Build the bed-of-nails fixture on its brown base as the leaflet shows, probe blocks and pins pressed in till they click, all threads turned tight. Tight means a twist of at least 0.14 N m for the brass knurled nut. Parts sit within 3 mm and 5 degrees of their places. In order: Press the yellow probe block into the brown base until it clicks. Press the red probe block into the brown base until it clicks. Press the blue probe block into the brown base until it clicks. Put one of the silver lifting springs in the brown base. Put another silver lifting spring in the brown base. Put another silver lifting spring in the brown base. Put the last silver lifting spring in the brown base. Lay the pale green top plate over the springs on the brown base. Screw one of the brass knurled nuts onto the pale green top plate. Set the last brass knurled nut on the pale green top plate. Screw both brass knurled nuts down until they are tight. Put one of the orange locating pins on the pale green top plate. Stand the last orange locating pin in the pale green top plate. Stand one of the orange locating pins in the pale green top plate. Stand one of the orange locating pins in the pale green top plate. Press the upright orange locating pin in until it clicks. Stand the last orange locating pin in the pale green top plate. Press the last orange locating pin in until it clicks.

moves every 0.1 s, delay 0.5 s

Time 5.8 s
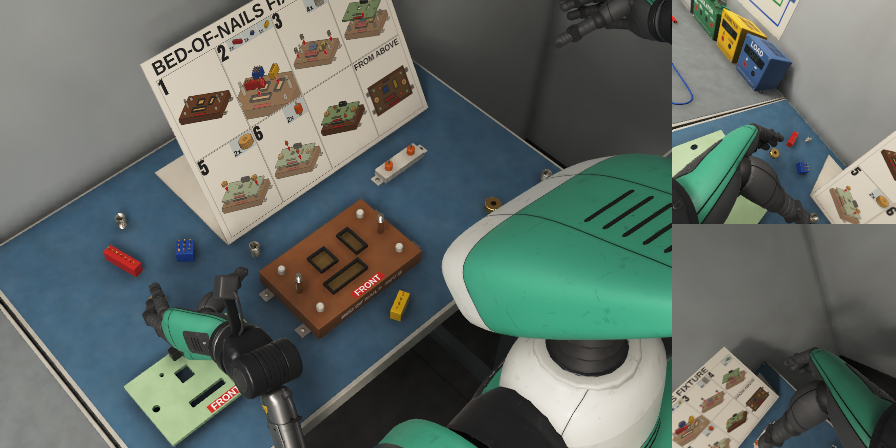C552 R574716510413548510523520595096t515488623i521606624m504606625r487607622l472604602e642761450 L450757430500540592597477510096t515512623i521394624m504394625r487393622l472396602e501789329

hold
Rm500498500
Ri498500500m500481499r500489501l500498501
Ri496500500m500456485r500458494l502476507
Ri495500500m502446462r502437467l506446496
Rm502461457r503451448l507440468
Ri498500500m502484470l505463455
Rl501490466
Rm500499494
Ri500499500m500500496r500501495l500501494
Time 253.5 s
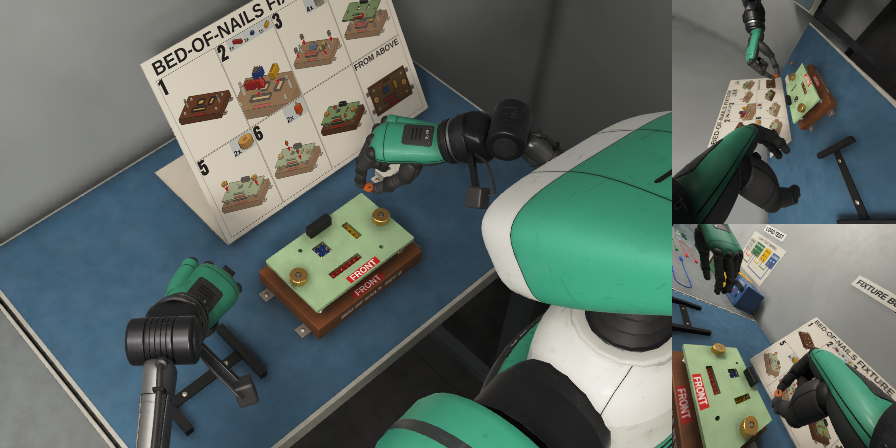C552 R505754467460591510411459520003t516533624i516556626m506545563r490543556l478542551e612765435 L454751414467590529445507417046t515483624i524422626m506422626r490460566l478461560e459715298

R485504491486512500500e487501499
R486504492486512500500e490499504
R486504492485513501500e493498508
R486504492486513501500e492498506
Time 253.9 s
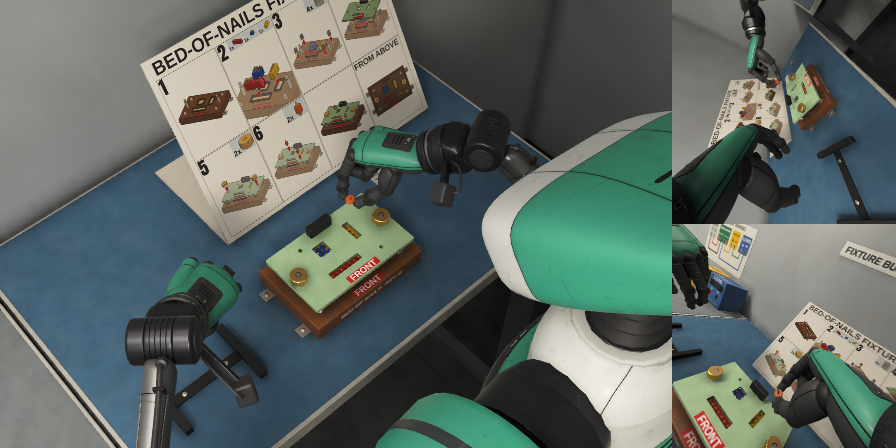C552 R499755463460592497417465543003t516533624i516556626m506545563r490543556l478542551e602768429 L454751414467590529445507417046t515483624i524422626m506422626r490460566l478461560e459715298

R486505492486512500500e490498505
R486503492486512501500e489498506
R486504492485512501500e489498505
R488508493487510500500e493498504
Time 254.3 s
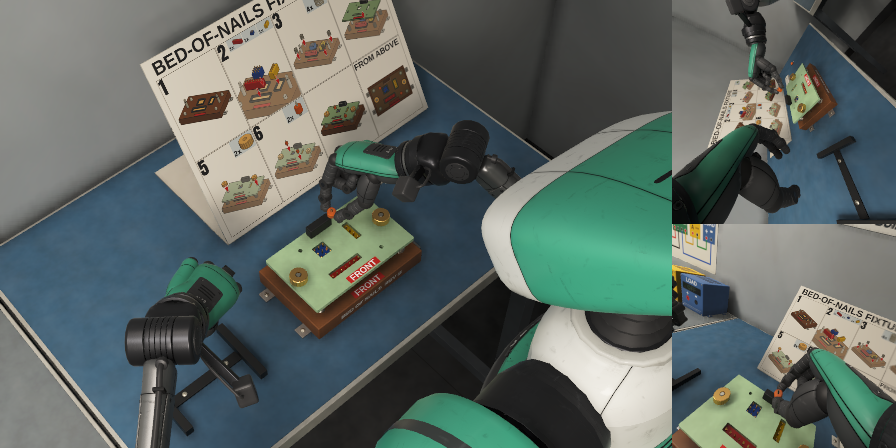C552 R492757459458589485427477564003t516533624i516556626m506545563r490543556l478542551e598768431 L454751414467590529445507417046t515483624i524422626m506422626r490460566l478461560e459715298

R491515494491507500500e500499501
R496517497495505500500e504501497
R499513498
R500506500
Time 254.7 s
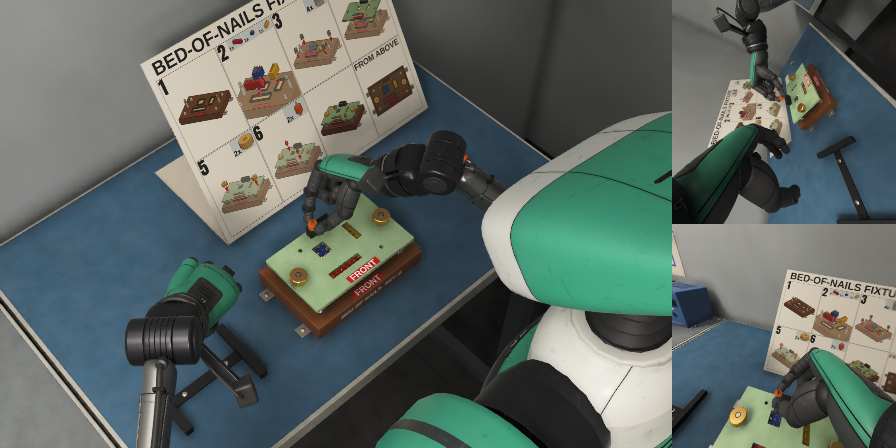C552 R486759455454585474440492580003t516533624i516556626m506545563r490543556l478542551e594767433 L454751414467590529445507417046t515483624i524422626m506422626r490460566l478461560e459715298

R500503500
R500502500
hold
hold
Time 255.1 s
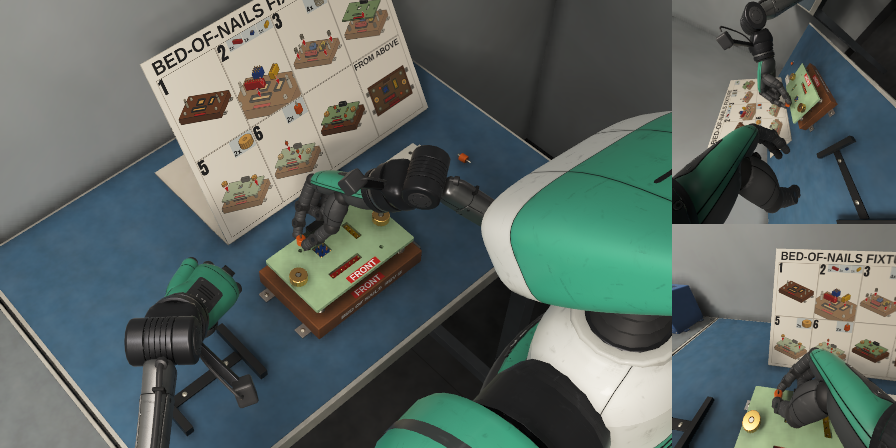C552 R484765453452582470447499585003t516533624i516556626m506545563r490543556l478542551e594767432 L454751414467590529445507417046t515483624i524422626m506422626r490460566l478461560e459715298

hold
hold
hold
R499500501502500501500
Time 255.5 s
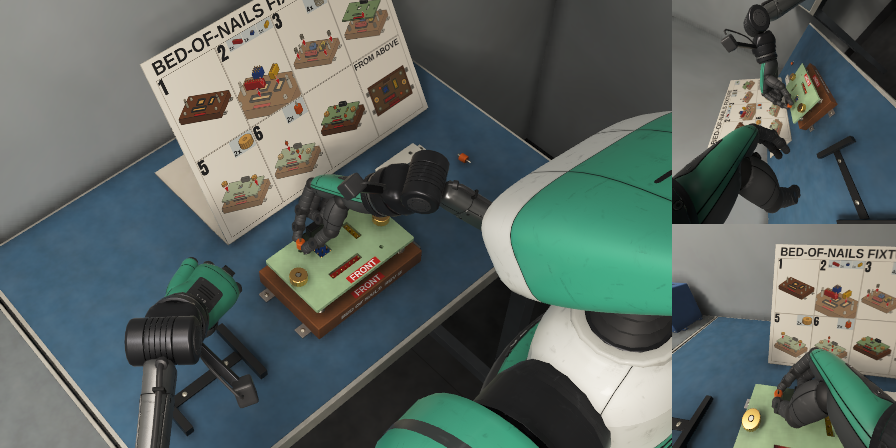C552 R484766453452582470446499584003t516533624i516556626m506545563r490543556l478542551e594767432 L454751414467590529445507417046t515483624i524422626m506422626r490460566l478461560e459715298

R499501502503500502500
R499502502
R500502501
R500501500
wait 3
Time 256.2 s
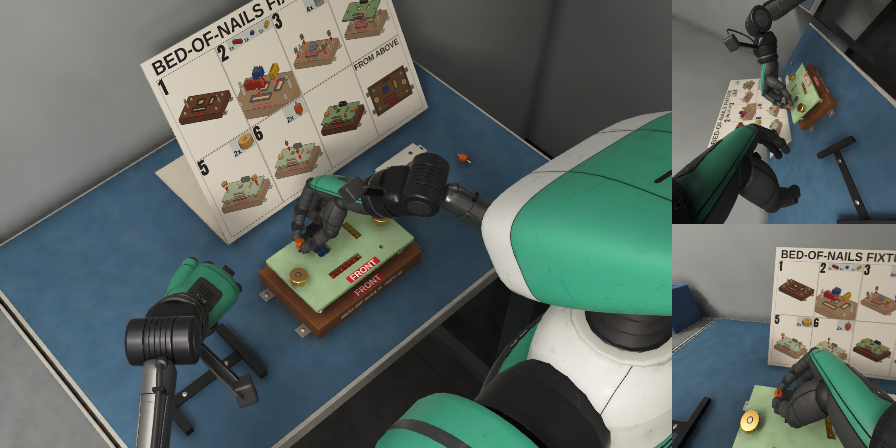C552 R483766454450582472446496584003t516533624i516556626m506545563r490543556l478542551e595767432 L454751414467590529445507417046t515483624i524422626m506422626r490460566l478461560e459715298

hold
R500501500
R500502500501500499500
R500503500
R500502500
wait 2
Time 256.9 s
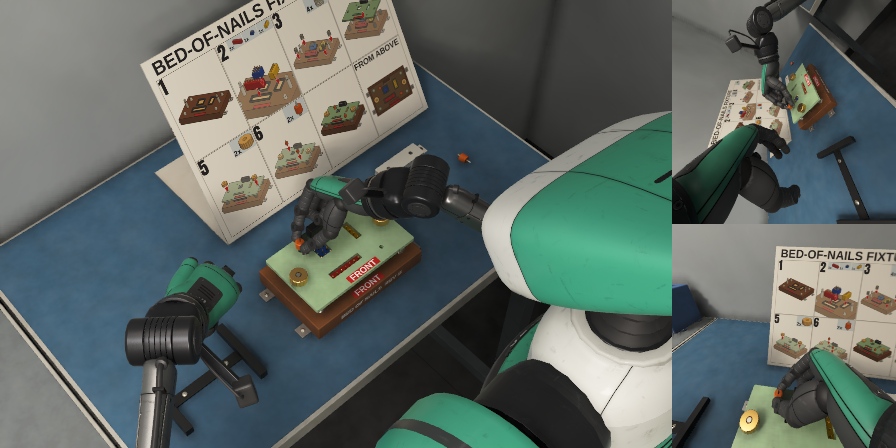C552 R483767454450582472446496584003t516533624i516556626m506545563r490543556l478542551e595768432 L454751414467590529445507417046t515483624i524422626m506422626r490460566l478461560e459715298

R500501500
hold
Rt500509498
hold
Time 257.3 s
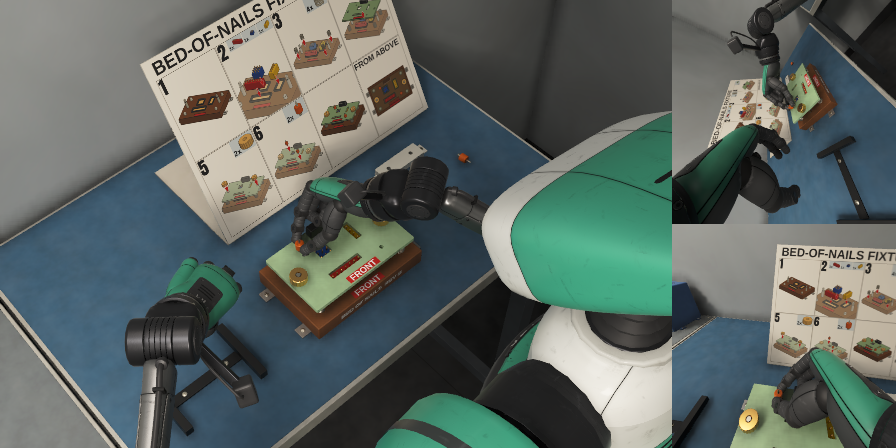C552 R483768454451583473446496584003t516533624i516556626m506545563r490543556l478542551e595768432 L454751413467590529445507417046t515483624i524422626m506422626r490460566l478461560e459715298

hold
hold
R500500500
hold
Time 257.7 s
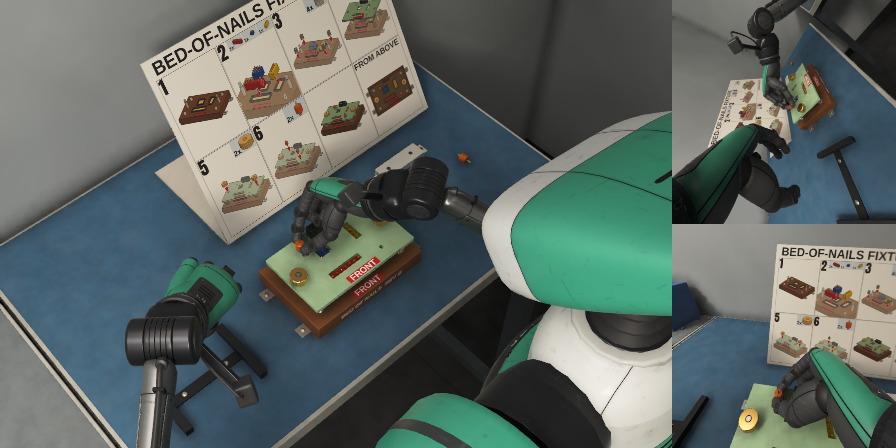C552 R483768454451583473446496584003t516533624i516556626m506545563r490543556l478542551e596768432 L454751414467590529445507417046t515483624i524422626m506422626r490460566l478461560e459715298

hold
Rt500505499i501495499
Rt500501500i500500501
Rt500499500i500501500
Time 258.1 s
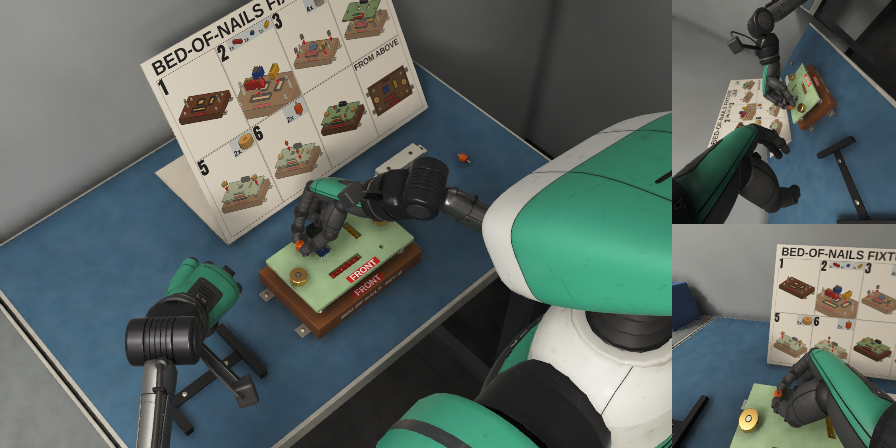C552 R483768454451583473446496584003t516533624i516556626m506545563r490543556l478542551e596768432 L454751414467590529445507417046t515483624i524422626m506422626r490460566l478461560e459715298

Rt500498500i500501499
Rt500497500i500502499
Rt500497500i499503500
Rt500494500i499509500m500499504r500500503l500499503
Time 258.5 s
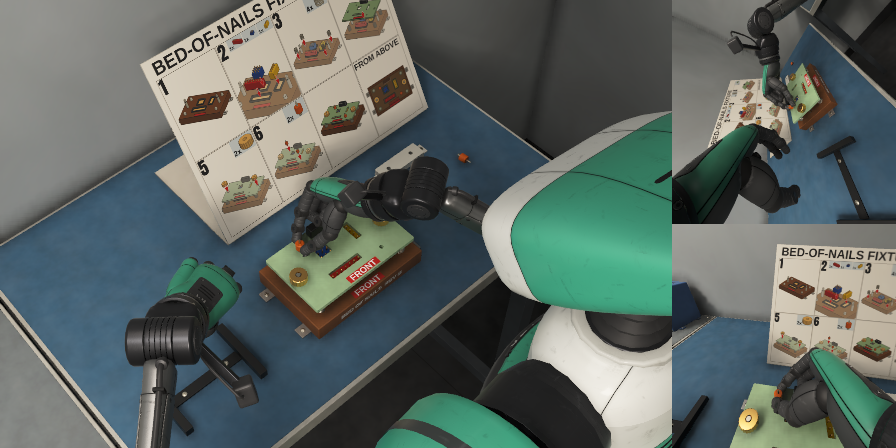C552 R483768454451583473446496584004t516532624i516557626m506545563r490543556l478542551e596768432 L454751414467590529445507417046t515483624i524422626m506422626r490460566l478461560e459715298

Rt499496500r500499504
Rt499499500m500499508r500498507l501498506
Rm500500505l501499503
Rm500501504r500500503
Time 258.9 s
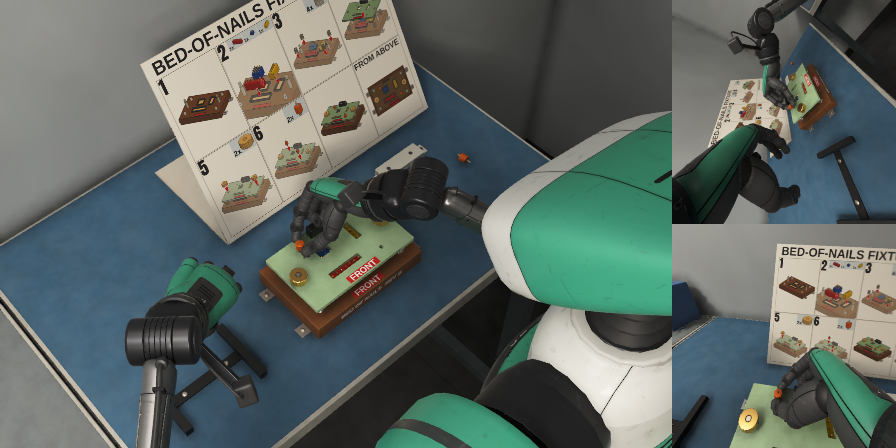C552 R483768454451583473446496584008t516529624i516559626m507545563r490543556l478542551e596768432 L454751414467590529445507417046t515483624i524422626m506422626r490460566l478461560e459715298

Rm500500502r500500502l500500502
Rm500500502r500500502
Rm500500502r500500502
Rm500500502l501500502
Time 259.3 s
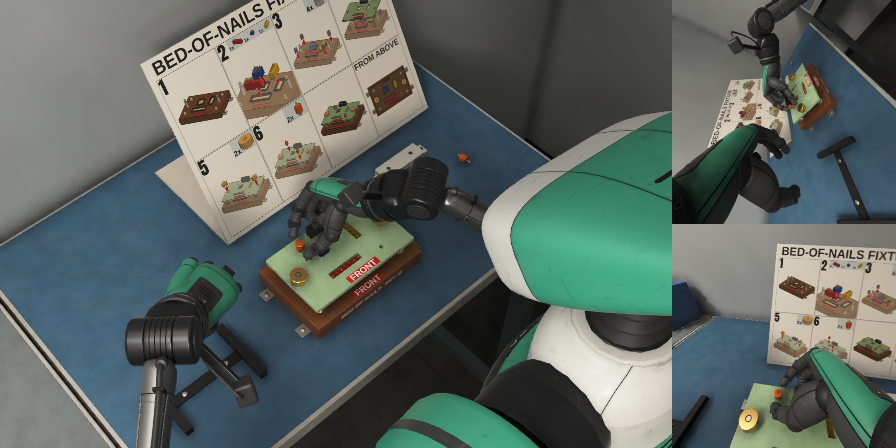C552 R483768454451583473446496584014t515526624i515567626m507543570r490541563l478540556e596768432 L454751414467590529445507417046t515483624i524422626m506422626r490460566l478461560e459715298

R500499499
R500497499501500499500
R500494498503500496500
R499492498505500492500
R498491497507501489500e480493514
R497491497509501487500e478489522
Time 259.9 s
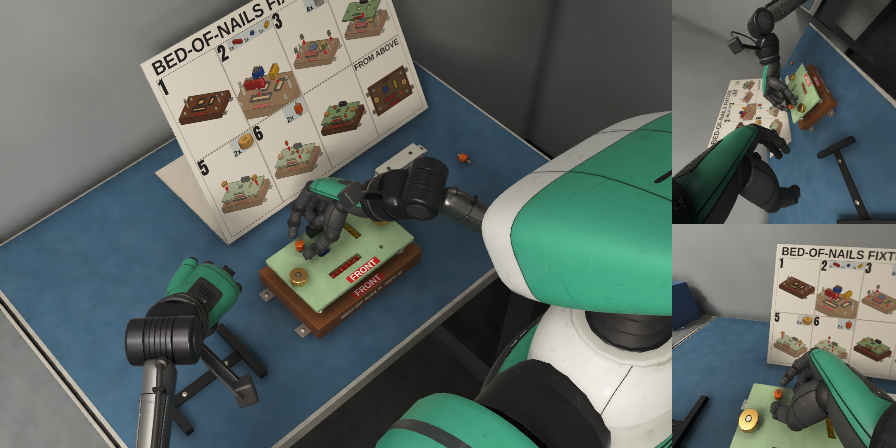C552 R483768454451583473446496584014t515526624i515567626m507544574r490541565l479539559e595768432 L454751414467590529445507417046t515483624i524422626m506422626r490460566l478461560e459715298

R497492498510501486500e477487523
R497494498510501485500e475487516
R497495498510501486500e475487513
R497496497510500486500e477484517
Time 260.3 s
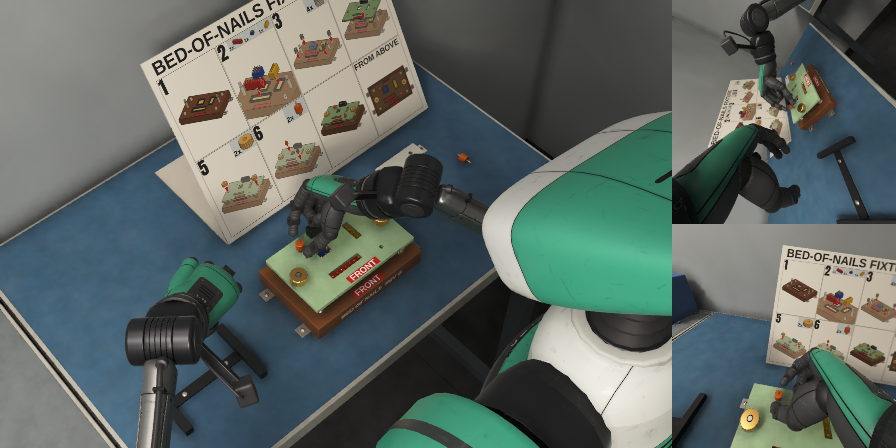C552 R483765453460589479446495584014t515526624i515567626m507544574r490541566l479540559e590766435 L454751414467590529445507417046t515483624i524422626m506422626r490460566l478461560e459715298

R498498498509500487500e480484516
R499499499507501490500
R499500499504501493500
R499500499502500496500
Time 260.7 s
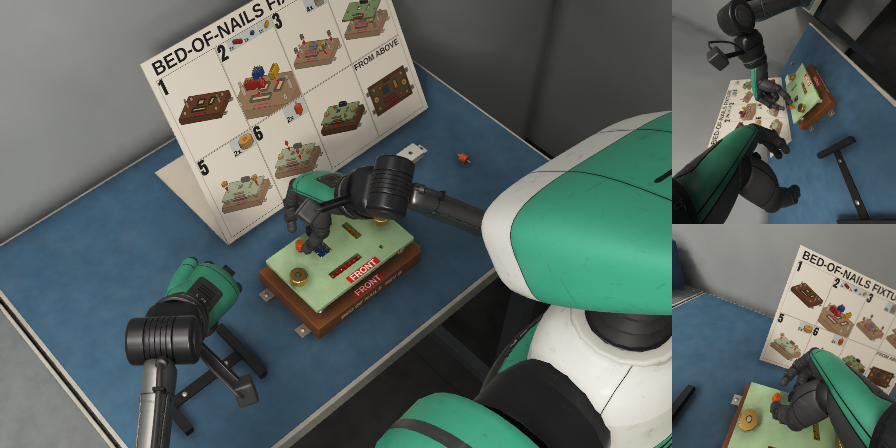C552 R483763453479598494447494584014t515526624i515567626m507544574r490541566l479540559e580760443 L454751414467590529445507417046t515483624i524422626m506422626r490460566l478461560e459715298

R500499499501500498500
hold
hold
R500500500
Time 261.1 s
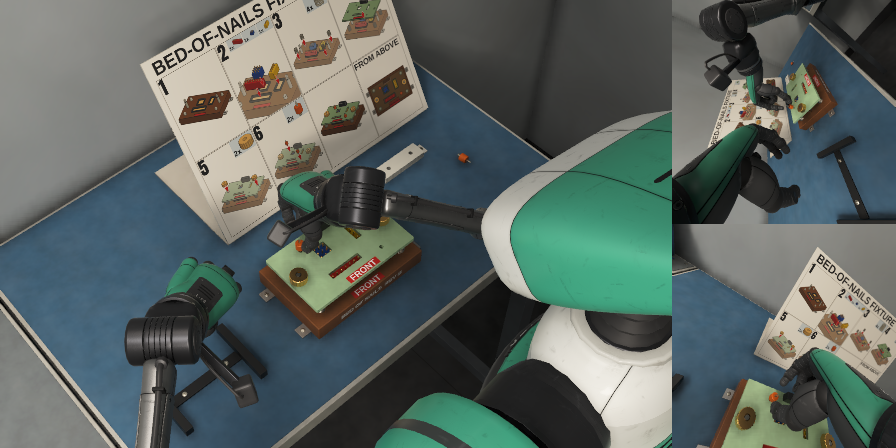C552 R482762453494600505447493584014t515526624i515567626m507544574r490541566l479540559e573756447 L454751414467590529445507417046t515483624i524422626m506422626r490460566l478461560e459715298

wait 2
R500500501t500506500i500494500
R500500501501500500500t500511500
Rt500505500i500494500
Rt500505500i501494500
Rt500502499i501496499
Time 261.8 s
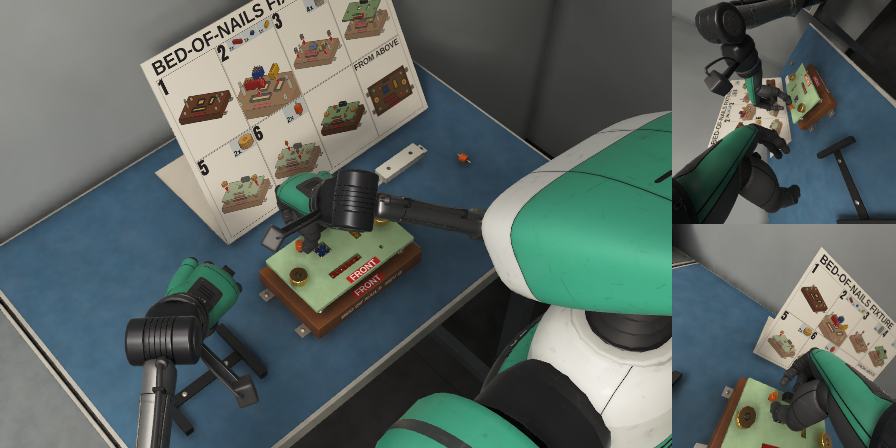C552 R482762453496600506446493584014t515526624i515567626m507544574r490541566l479540559e572755447 L454751414467590529445507417046t515483624i524422626m506422626r490460566l478461560e459715298

Rt500508498i501492498m500500498r500500499l500500498
Rt500501500i500498500m499500500r500499500l500499500
Rt500503499i500496499
R500501500t500498501i500503501r500500501l500500501
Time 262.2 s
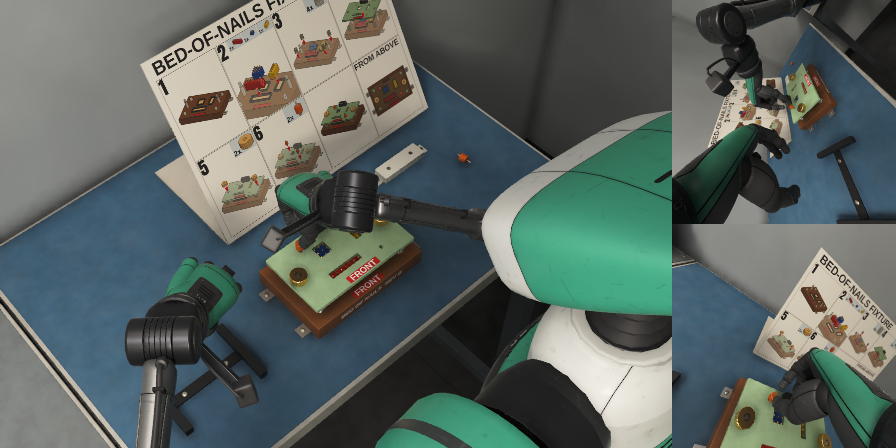C552 R482763453496600506446492584002t515534625i516559626m507544574r490541566l479540559e572755447 L454751414467590529445507417046t515483624i524422626m506422626r490460566l478461560e459715298

R500503500m500500501
R501504500
R501503500
R500502500
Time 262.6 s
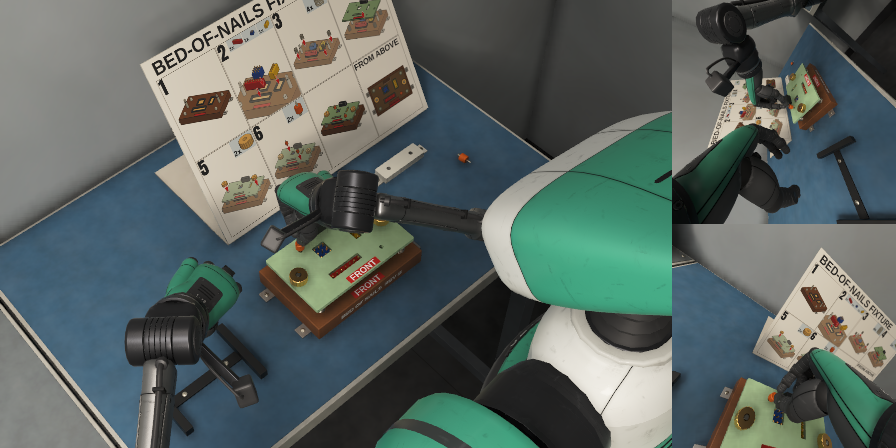C552 R482762453496600506446492584000t515539624i516554625m506544573r490540565l479539559e572755447 L454751414467590529445507417046t515483624i524422626m506422626r490460566l478461560e459715298

hold
hold
hold
hold
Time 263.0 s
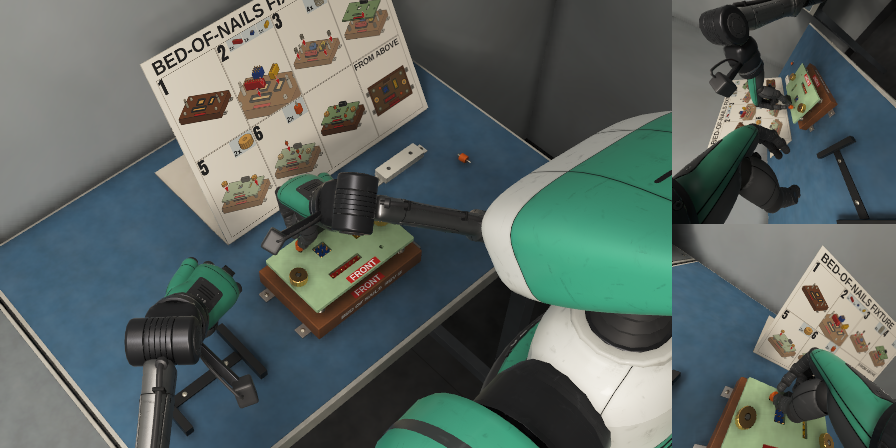C552 R483764453496600506446492584000t515537624i516557626m506544574r490540566l478539560e573756447 L454751414467590529445507417046t515483624i524422626m506422626r490460566l478461560e459715298

R501500500498500499500e499497504
R501501501497500498500e498495507
R500502501e499495508
R500502501499499499500e501496507
R500503500e502498504
R500503500
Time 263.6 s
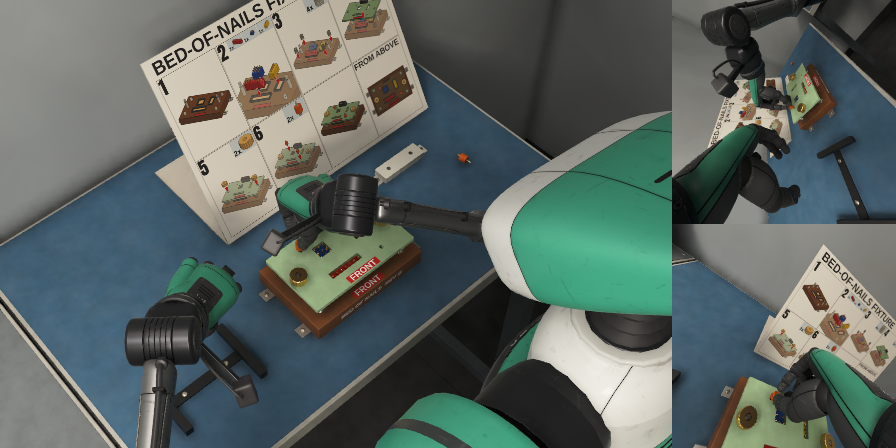C552 R482764453496600506446493584000t515537624i516557626m506544574r490540566l478539560e573755447 L454751414467590529445507417046t515483624i524422626m506422626r490460566l478461560e459715298

R500503500i499500500
hold
hold
hold
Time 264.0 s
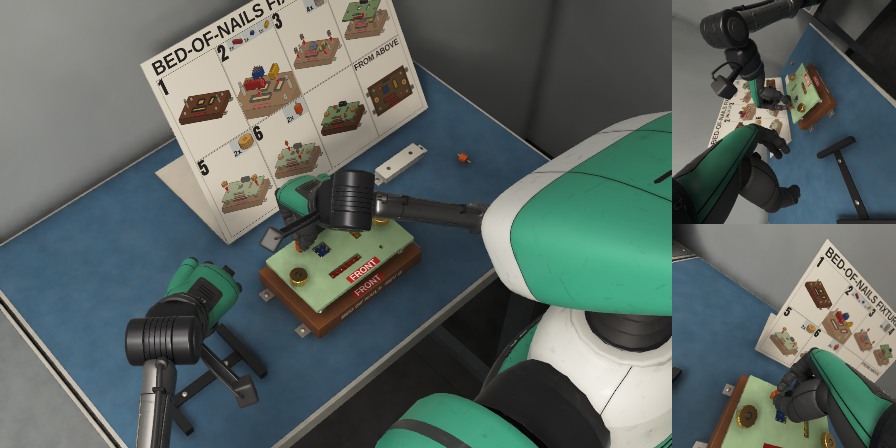C552 R483765453498600503446496584000t515537624i516557626m506544574r490540566l478539560e573753450 L454751414467590529445507417046t515483624i524422626m506422626r490460566l478461560e459715298

hold
R501503500
R501505501
R501506501
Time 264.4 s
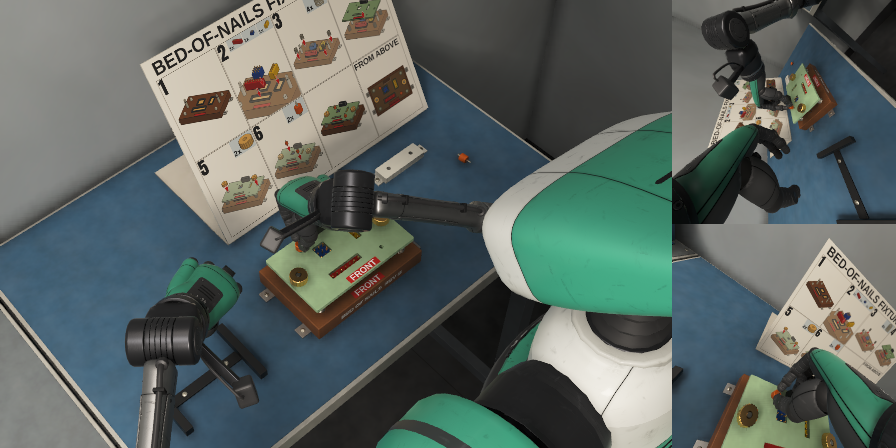C552 R483765453498600503446496584000t515537624i516557626m506544574r490540566l478539560e573753450 L454751413467590529445507417046t515483624i524422626m506422626r490460566l478461560e459715298

R501507501
R501509501
R501510501
R501511500
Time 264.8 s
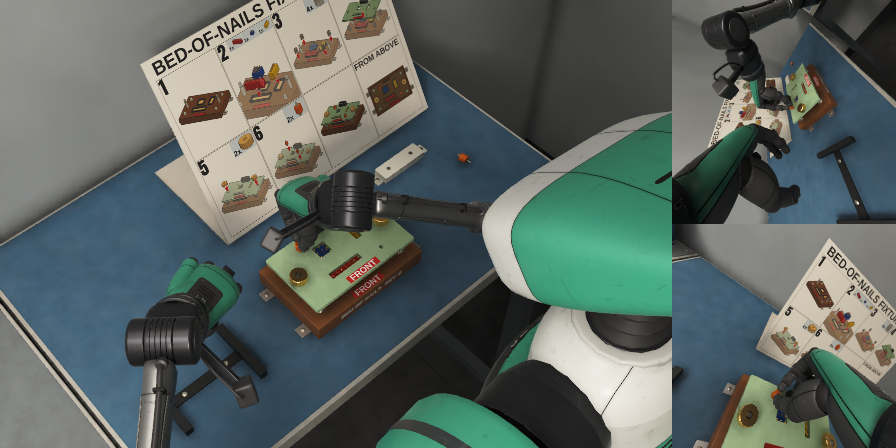C552 R483765453498600503446496584000t515537624i516557626m506544574r490540566l478539560e573754450 L454751413467590529445507417046t515483624i524422626m506422626r490460566l478461560e459715298

R501512500i500499499
hold
hold
Rt501504499
